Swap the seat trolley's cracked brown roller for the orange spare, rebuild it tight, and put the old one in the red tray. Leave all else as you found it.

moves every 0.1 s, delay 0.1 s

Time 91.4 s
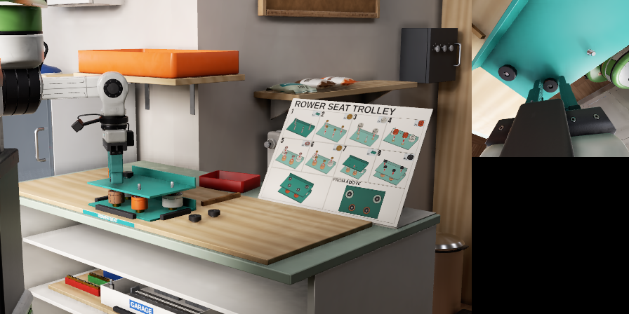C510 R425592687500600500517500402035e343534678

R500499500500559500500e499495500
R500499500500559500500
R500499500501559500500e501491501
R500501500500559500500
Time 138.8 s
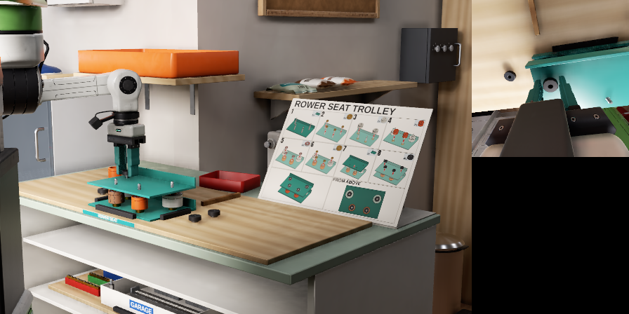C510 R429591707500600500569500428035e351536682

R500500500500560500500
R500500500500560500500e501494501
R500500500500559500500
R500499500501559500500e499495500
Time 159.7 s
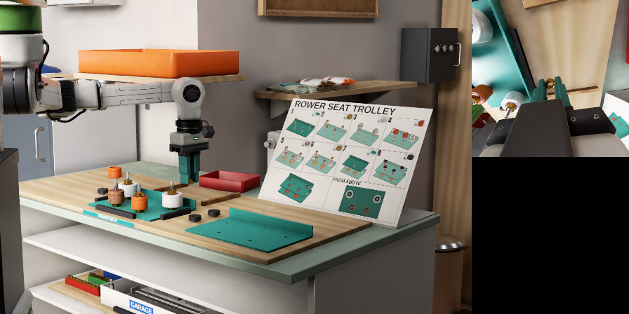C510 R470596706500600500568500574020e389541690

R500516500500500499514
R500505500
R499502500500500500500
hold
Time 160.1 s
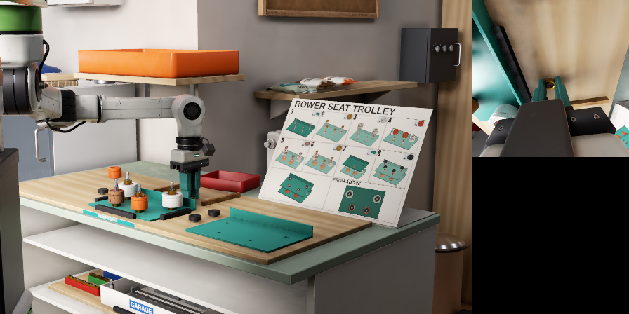C510 R470608706500600500568500573020e389546689

hold
hold
hold
hold
R500492500500499500500
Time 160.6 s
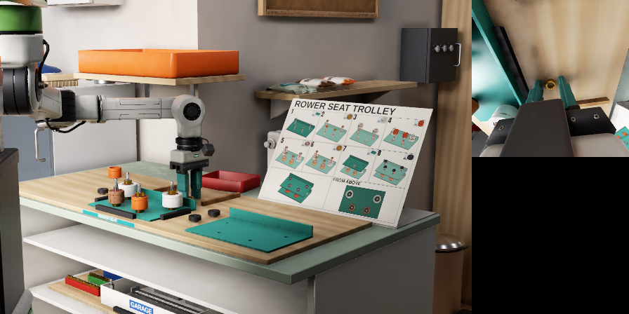C510 R470608706500600500568500573034e389546689

R500482500500497500500
R500465499500492500500
R498453498501487499509e494476504
R488452494502482495500e476480502
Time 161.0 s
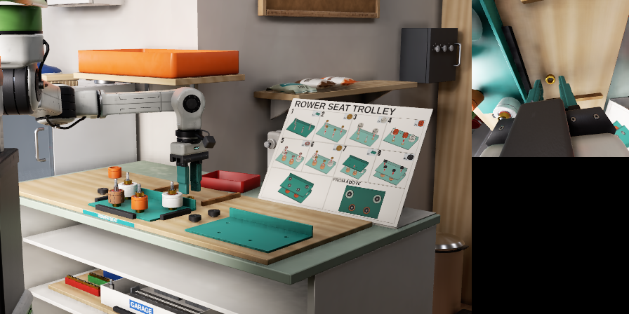C510 R470601706500600500564500577034e389543689

R476462490504478489521e456490498
R462476484505475483500
R453487479505474479516
R447495476505476476500
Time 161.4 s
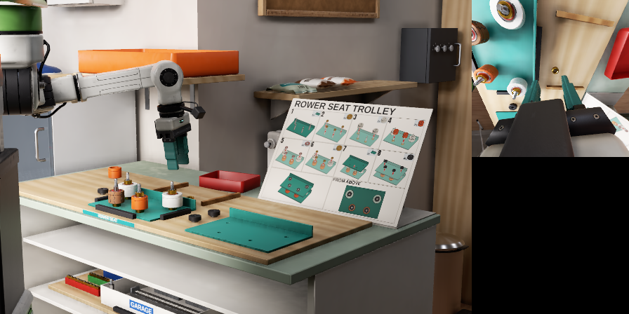C510 R461584702514599507537488592049e371538688

R447498475504478476500e414540448
R448499476502481477500e422544435
R450500477501483477500e433548422
R454501479499485478500e447550415
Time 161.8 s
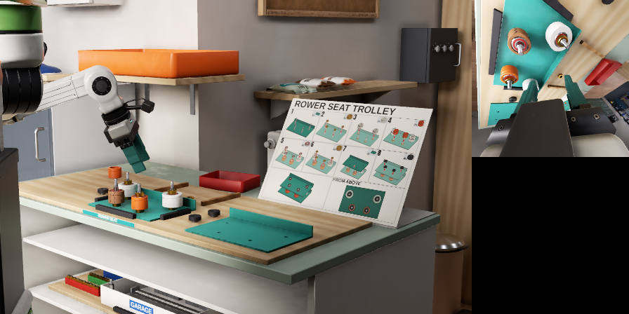C510 R439583693542588522499476597056e336555668

R460502481498486479500e467556410
R467505485498487479500e491565407
R479513491497487478500e511565410
R489520496496488477500e523555417
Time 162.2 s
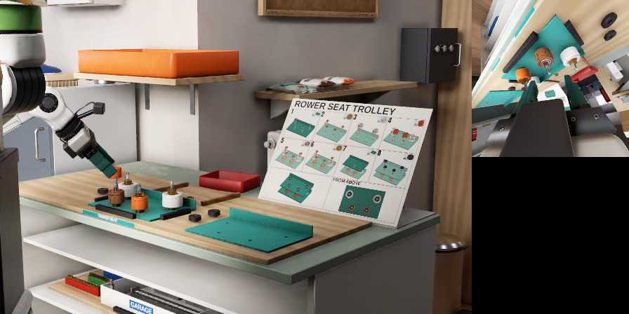C510 R421584685562572532472482594056e321579631

R500525501497490479500e529542433
R509528505498493483500e529531454
R515527508498496490500
R517523509499498496500
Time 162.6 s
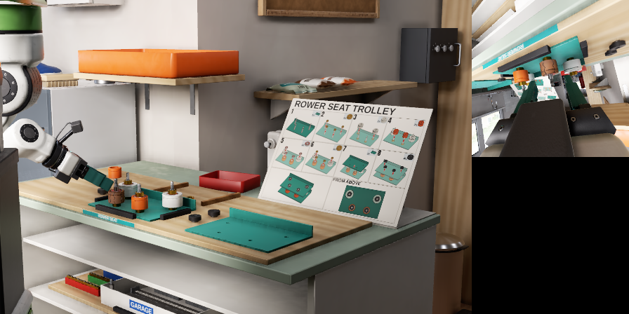C510 R420592684575554538457496590056e331598602

R514516507
R509510504
R504504502
R502501501
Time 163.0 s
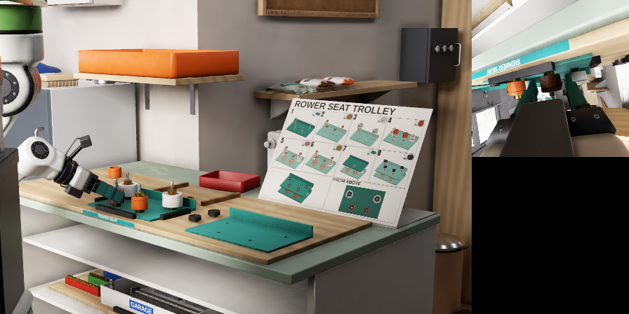C510 R426601688577550540454500589056e337602602

hold
hold
R500500500500500500496
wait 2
R499499500
hold
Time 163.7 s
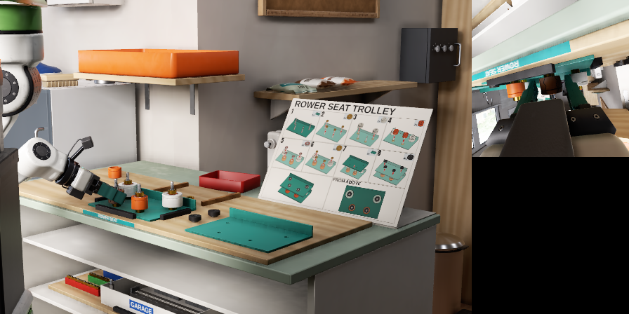C510 R427601688577550540454500589056e337602602

R499500500500500500496
hold
hold
R500499500500500500479
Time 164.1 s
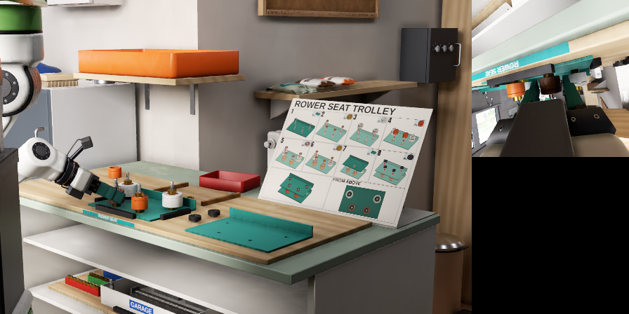C510 R426601688577550540454500589048e337602602

hold
hold
hold
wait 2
R500495499
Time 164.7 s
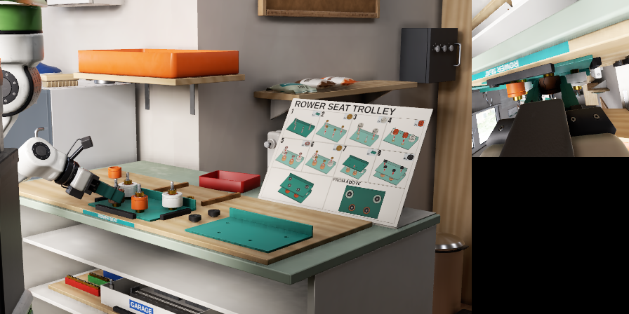C510 R426601688577550540454500589038e337602602

R500489499
R501481500
R501475500
R500471500
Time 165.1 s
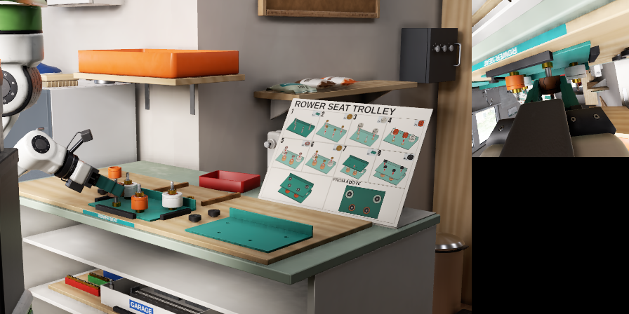C510 R427596688577550540454500589038e337602604

R500472500
R500477500
R500483500
R500488500
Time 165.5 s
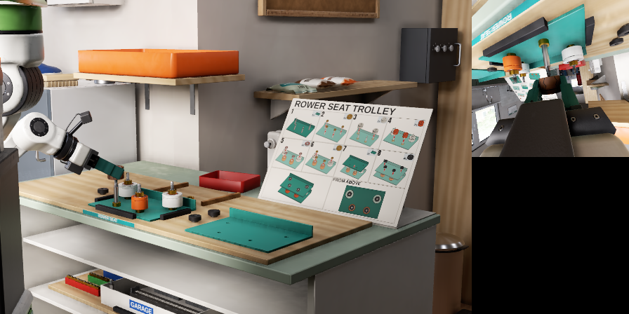C510 R426585688577550540454500589038e336600611

R499492502501501501500
R492495509506503507500
R484498517511507515500
R473500528516513526500e466456538
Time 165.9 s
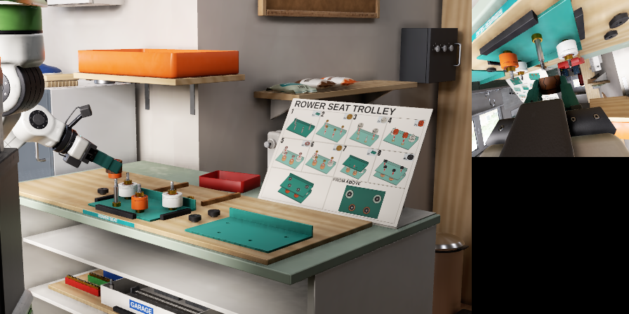C510 R424582691575553540457492590038e334597616

R466501537521518534500e462442545
R462501541522522537500e466438543
R462503539522524537500e475443535
R466506533523529535500e482452524
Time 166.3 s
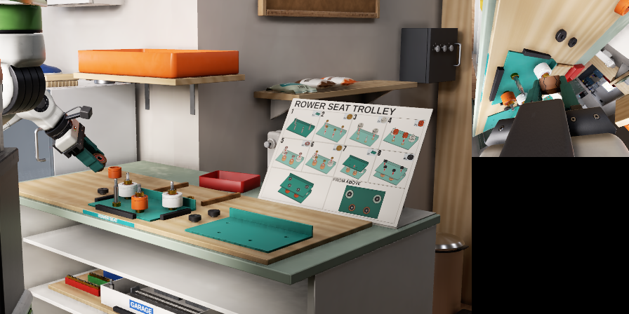C510 R410583706555573541496453588038e320576633

R472510527524535533500e486463513
R476513522525539532500e488470506
R478515519525541531500e490475502
R479516517524542531500e491476501
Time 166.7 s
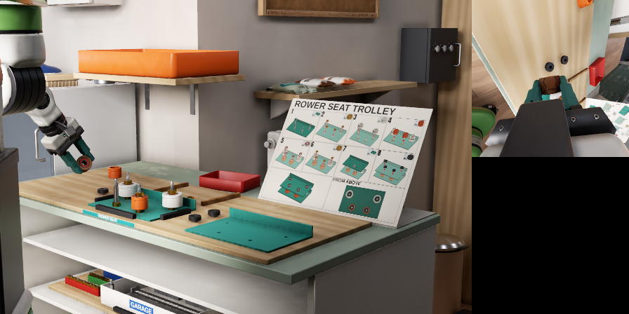C510 R400587716541580544553440560038e313559640

R479516517523543532500e492476502
R479516517521543533500e494475505
R480516517520541532500e495478504
R483516514520534526500e496486499
